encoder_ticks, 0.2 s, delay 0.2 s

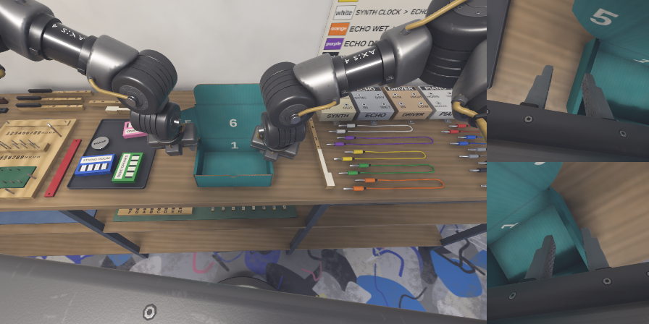R joints 102 1 -113 109 -70 -20 28, 513 -25 104, 41 4 -91, -16 -98 -12, 36. L joints 108 27 -123 128 -67 -23 19, 494 225 111, 38 7 -92, 21 -98 1, 40. Torso joints 735. Base. Head 7 55. Camera 123 6 600, 57 7 -82, 12 -99 0
3209,2059,762,3289,1256,1825,2369,36,3279,2356,650,3501,1281,1786,2265,40,735,0,0,2048,2126,2673

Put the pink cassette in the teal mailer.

3178,2139,831,3269,1316,1999,2761,36,3299,2482,653,3261,1289,2111,2194,96,737,0,0,2048,2126,2673
